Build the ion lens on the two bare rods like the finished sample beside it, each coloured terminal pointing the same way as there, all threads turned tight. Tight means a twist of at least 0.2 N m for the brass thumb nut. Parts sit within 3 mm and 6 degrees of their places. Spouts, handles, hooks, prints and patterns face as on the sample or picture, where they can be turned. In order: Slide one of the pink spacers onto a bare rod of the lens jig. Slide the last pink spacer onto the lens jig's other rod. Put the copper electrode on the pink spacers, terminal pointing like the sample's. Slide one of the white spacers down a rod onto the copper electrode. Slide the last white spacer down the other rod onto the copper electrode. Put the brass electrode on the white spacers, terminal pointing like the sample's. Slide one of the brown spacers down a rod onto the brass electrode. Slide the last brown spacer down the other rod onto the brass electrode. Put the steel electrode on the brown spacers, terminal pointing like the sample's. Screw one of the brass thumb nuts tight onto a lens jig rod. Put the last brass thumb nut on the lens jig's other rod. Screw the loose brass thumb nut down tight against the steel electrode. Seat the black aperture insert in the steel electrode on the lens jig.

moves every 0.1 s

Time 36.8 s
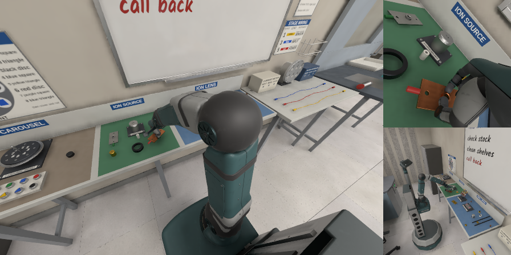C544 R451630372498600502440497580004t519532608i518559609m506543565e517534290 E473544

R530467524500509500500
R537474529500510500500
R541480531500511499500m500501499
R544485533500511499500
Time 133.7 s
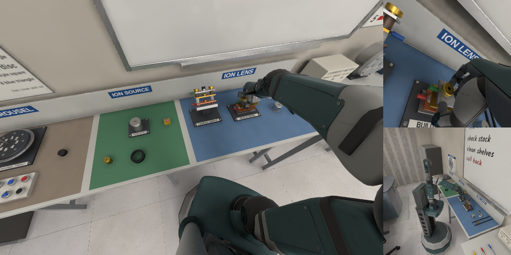C558 R562612358501600502510498599021t517523607i517575609m506544574e554527246 E523558

R510501508i500494498
R507500526
R500501525500499500500
R493500508500498500500i500501500
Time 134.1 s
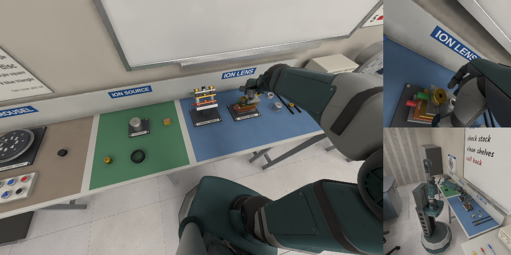C558 R564613364500600501512499599021t515521607i517569607m506544574e555528253 E523558

R489499500501497500500
R488501502t505503500i500501501
R488500506500497500500t506503499i500501501
R489500508500497500500t505505498
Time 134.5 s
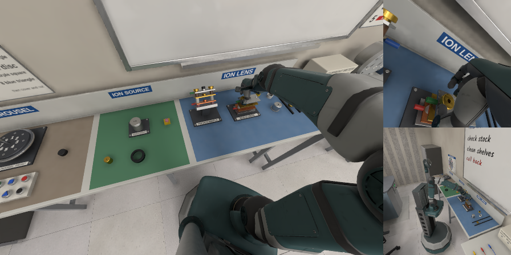C558 R560612364500600502508498600022t515520608i517571607m506544574e555528253 E523558

R493501493
R495500473
R500499475t499501500
R507499491500502500500t498499501
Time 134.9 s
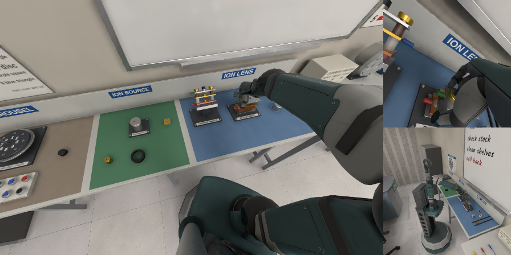C558 R558612358500600502506498600018t519524606i517572608m506544574e554527247 E523558

R512501501499503500500
R514500499500503500500
R513500495500503500500i499497499
R512501494500503500500
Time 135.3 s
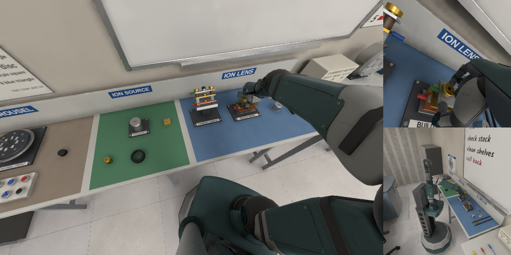C558 R562612358500600502510498599021t517523607i517575609m506544574e554527246 E523558

R510501508i500494498
R507500526500501500500i501494498
R501500525500500500500i500497499
R494500509500498500500i500501501
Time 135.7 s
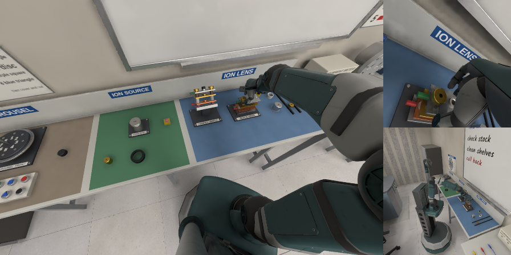C558 R565613364500600501512499599021t515521607i517569607m506544574e555528253 E523558

R489499500501497500500t502502499
R487501501500497500500t505502499
R487500505500498500500
R489500508500498500500t506504498
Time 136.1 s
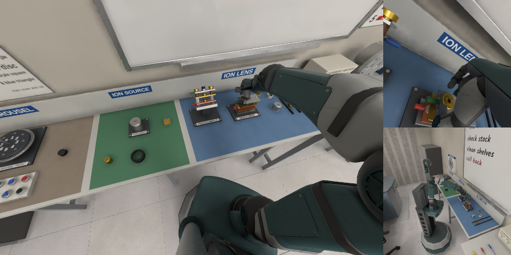C558 R559612365500600502507498600022t517520608i517571608m506544574e555528253 E523558

R493500494500498500500t503505497
R495500474t501504498
R500499474500501500500t499501499
R507500490500502500500t498499501
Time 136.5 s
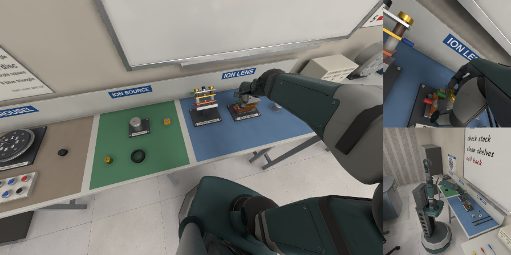C558 R558612358500600502506498600018t519525605i517572608m506544574e554527247 E523558

R512501501499503500500
R515501499499504500500
R511501497t499499500i499497499
R505501498t499499500i499495498
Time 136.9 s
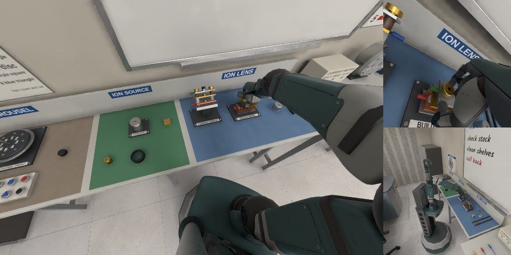C558 R561612358500600502510498600021t518524606i517575609m506544574e554527246 E523558

Ri500494498
hold
Ri500493499
hold
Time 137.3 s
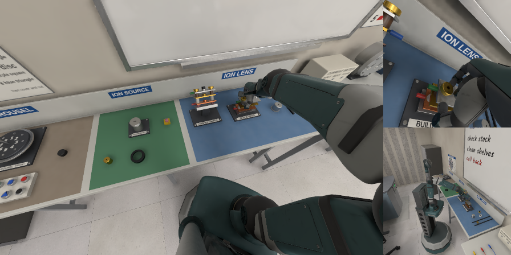C558 R562613358500600501510498599021t517522606i516574608m506544574e554527246 E523558

R504500496500501500500
R508500496500502500500i500493498
R508500511i501492498
R505501527
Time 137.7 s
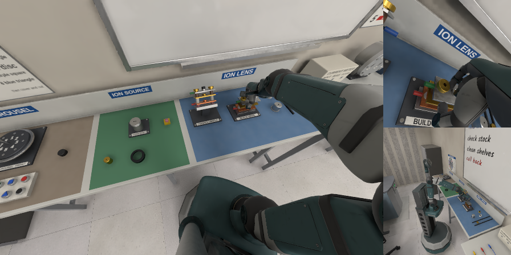C558 R564612360500600501512499599019t517523606i517568607m506544574e555528249 E523558

R499501522500499500500i500499500
R492500506501498500500i499504501
R488499500501497500500
R488500503t505502499
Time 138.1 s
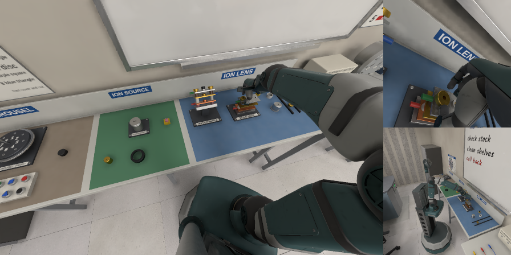C558 R562613364500600502510498599020t513521607i517569607m506544574e555528253 E523558

R489500507500498500500t506503499
R490501506500497500500t505504498i500501500
R493501489t501505498
R496500472
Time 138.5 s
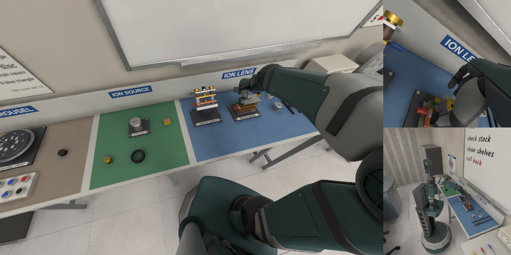C558 R558613363500600501506499600019t519523606i517571608m506544574e555528251 E523558

R501498477500501500500t499501500
R508500494500502500500t498499500
R513501501500503500500
R515500498500504500500i499497500
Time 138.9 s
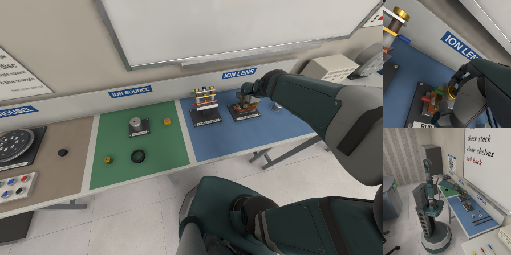C558 R560613358501600502508498600020t517524606i517574608m506544574e554527246 E523558

R513500495499504500500
R512501496499503500500t500499501i500494499
R510500512500502500500i501494498
R506500527i501494498
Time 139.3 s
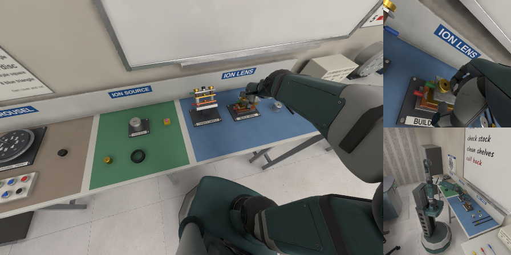C558 R565613360500600502512498599019t517523607i517570608m506544574e555528249 E523558

R499501522500499500500i500499499
R492500506500498500500i500502501
R488499500501497500500
R488501503500497500500t504503499
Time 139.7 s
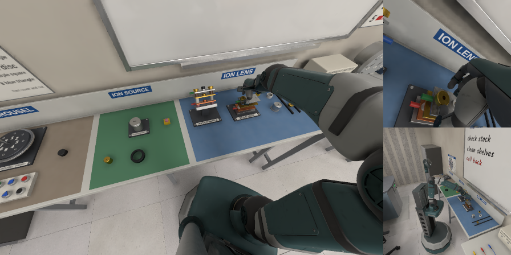C558 R562613364500600501510499600022t513520608i517570608m506544574e555528253 E523558

R488500507500497500500t505503498
R489501506500498500500t504504498
R493501489500499500500t501505497
R496500472
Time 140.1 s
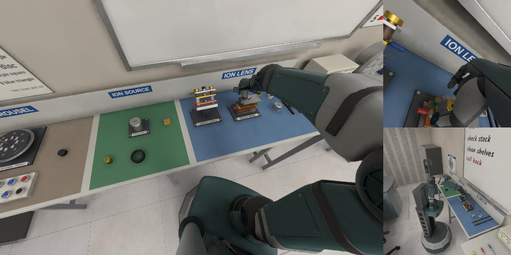C558 R558613363500600501506499600019t519523606i517571608m506544574e555528251 E523558

R502498478500501500500t499501500
R508500494500502500500t499499501
R512501502500503500500t498498501
R514500498500503500500i499499499
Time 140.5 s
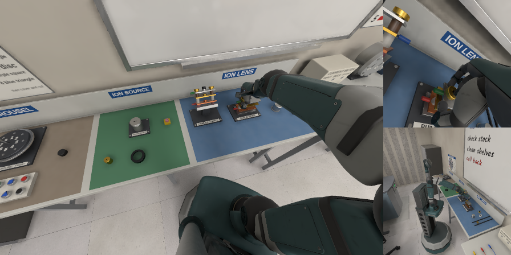C558 R559613358500600502508498600019t518524606i517572608m506544574e555527246 E523558

R514500494499503500500i499497499
R512500496499503500500
R509500512i500494498
R506500527i500494498
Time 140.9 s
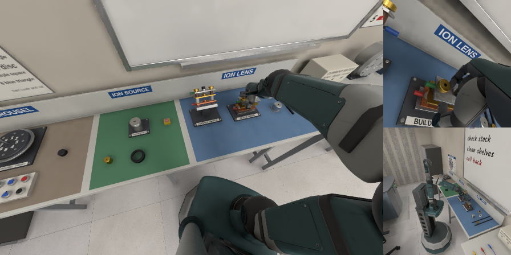C558 R564613360500600501512499599020t517523606i517571608m506544574e555528249 E523558

R499501522500499500500i500498499
R492500506501498500500i500501501
R488499500501498500500t503502500
R488501503500498500500t505502499
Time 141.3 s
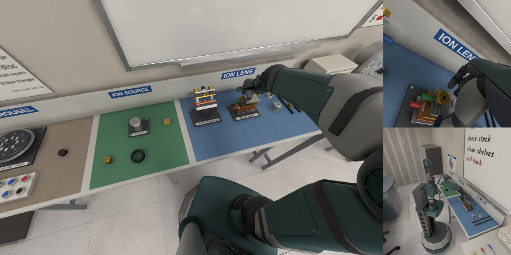C558 R562613364500600502510498600021t513521607i517570608m506544574e555528253 E523558

R489500507500497500500t506503499i500501500
R490500506500497500500t504504498
R493501489t501505498
R496500472
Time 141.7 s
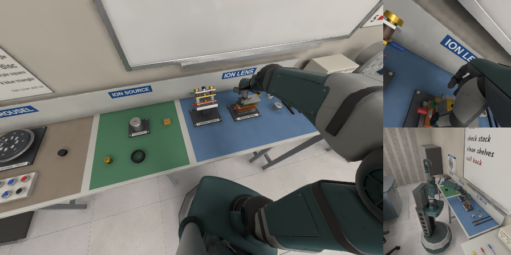C558 R558613363500600501506499600019t519523606i517571608m506544574e555528251 E523558

R502499478500501500500t499501500
R508500494500502500500t498499500
R513501501500503500500
R513500499500503500500i499498500
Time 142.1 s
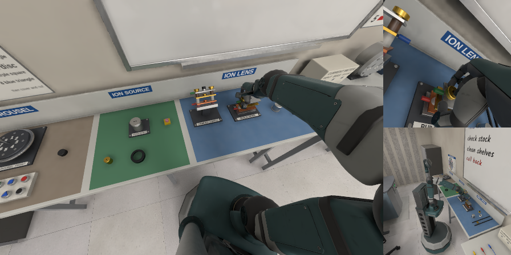C558 R560613358500600502508498600019t518524606i517573608m506544574e555527246 E523558

R508500498
Ri500495499
R502500498i500494498
hold
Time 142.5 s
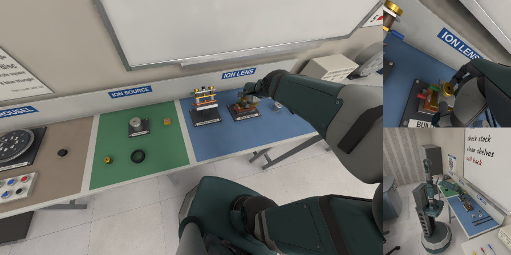C558 R562613358501600502510498600021t517523606i516574608m506544574e554527247 E523558

Ri501493498
R501500498500501500500
R505500495500502500500i501493498
R509500498500503500500i501492498
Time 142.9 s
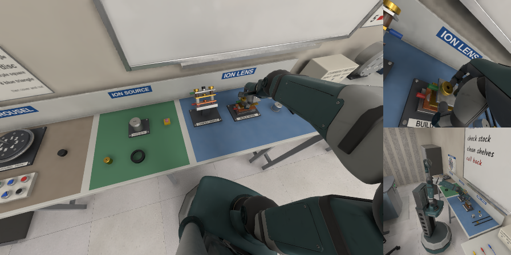C558 R563613358500600502511498599020t517523606i516573608m506544574e554527246 E523558

R508500515
R504500527500500500500
R497501519500498500500i500501500
R491499504501497500500i499504501
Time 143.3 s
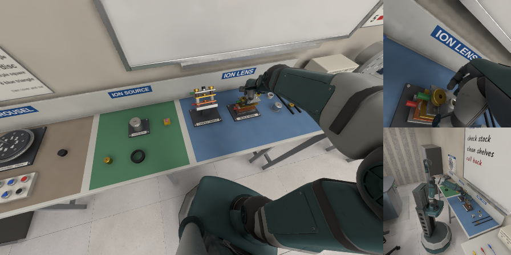C558 R565613364500600501512499599018t515522606i518566606m506544574e555528253 E523558

R488499500501497500500i499504501
R488500504500497500500t505502500
R489500508t506502499
R491501504500498500500t504504498i500501500
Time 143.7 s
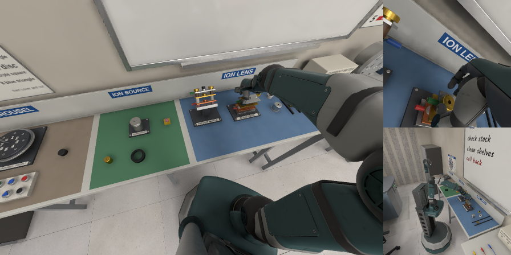C558 R559613365500600502507498600021t518521608i517570607m506544574e555528253 E523558

R493501485
R496500472
R503499481500501500500t498500500
R509500496499503500500
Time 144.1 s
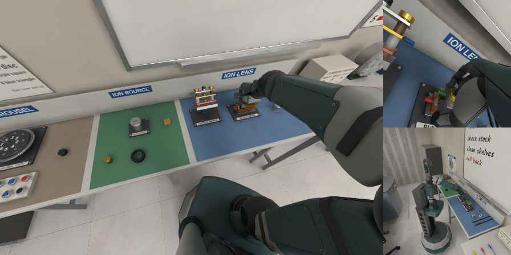C558 R558613358500600502506498600019t519524606i517572608m506544574e554527247 E523558

R513501501499503500500
R515501497500503500500i499497500
R514501494500504500500
R512500498t500499500i500494499
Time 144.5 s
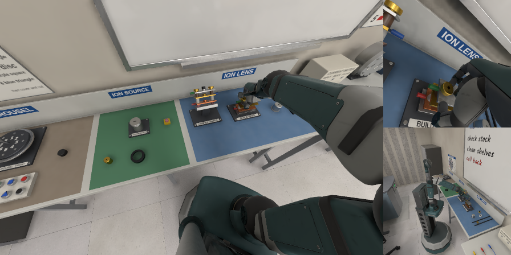C558 R563613358500600502511498599021t517523606i516575608m506544574e554527246 E523558

R509500515
R504501528i500495499
R497501519500499500500i500499500
R491499504500498500500i500502500
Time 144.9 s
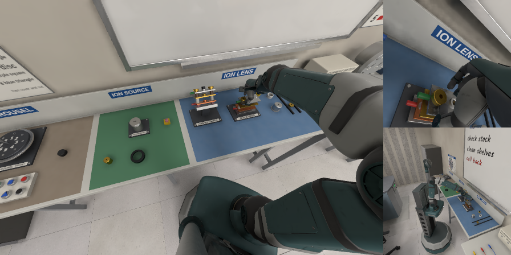C558 R564613364500600501511499599020t514521606i517569607m506544574e555528253 E523558

R488499501501498500500t503502500
R488500504500498500500t505502500
R489500507500497500500
R491501504t503504498
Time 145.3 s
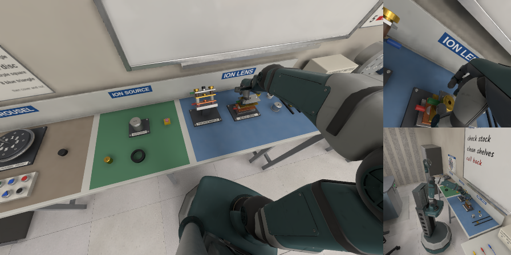C558 R559613365500600502507498600022t518520608i517571607m506544574e555528253 E523558

R494501485500499500500t501505498
R497500472t500504498
R503499480500501500500t499500500
R509500496500502500500t498499500
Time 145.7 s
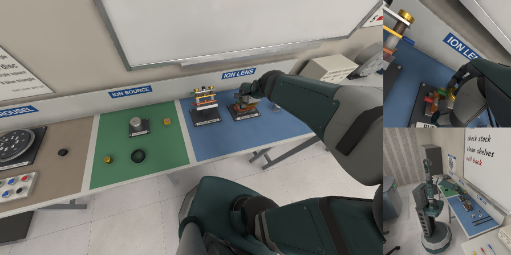C558 R558613358500600502506498600018t519525606i517572608m506544574e554527247 E523558

R513501501499503500500t498498501
R514500498500503500500i499498500
R513500494500504500500i499496499
R512500498i500494499
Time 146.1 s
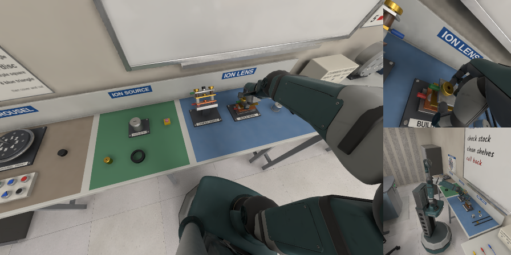C558 R563613358500600502511498599022t517523607i516575608m506544574e554527246 E523558

R509500515500502500500
R504500528500500500500i500495499
R497501519500499500500i500499500
R491500504500498500500i500502500
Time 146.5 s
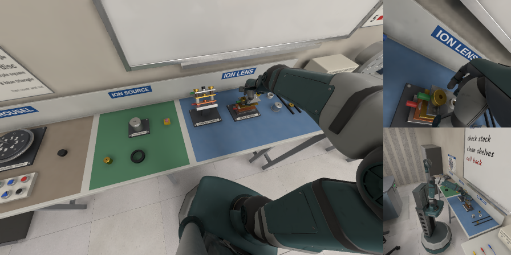C558 R564613364500600501511499599021t514521607i517569607m506544574e555528253 E523558

R488499500501497500500
R488500504500497500500t505503498
R490500507500498500500t506504498
R491501504500498500500
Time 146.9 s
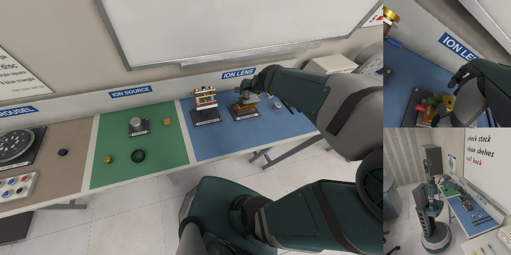C558 R560613365500600502508498600022t517520608i517571607m506544574e555528254 E523558

R493500486t501504498
R496500472t500504498
R503499480500501500500t499500500
R509500496500502500500t498499501
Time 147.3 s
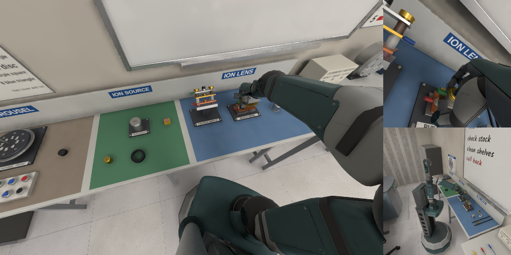C558 R558613358500600502506498600018t519525605i518573608m506544574e555527247 E523558

R513501501499503500500t498498501
R513500498500503500500i499497500
R508500498500502500500
Ri500494499
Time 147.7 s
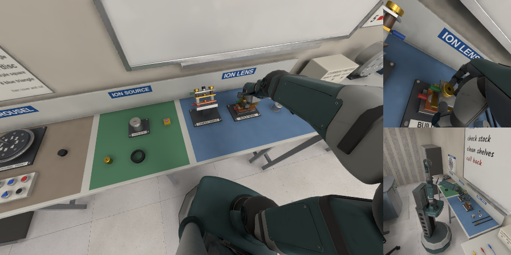C558 R562613358501600502510498600021t517523606i516575609m506544574e554527247 E523558

hold
R501501498i500493498
hold
R503500497500501500500i501493498
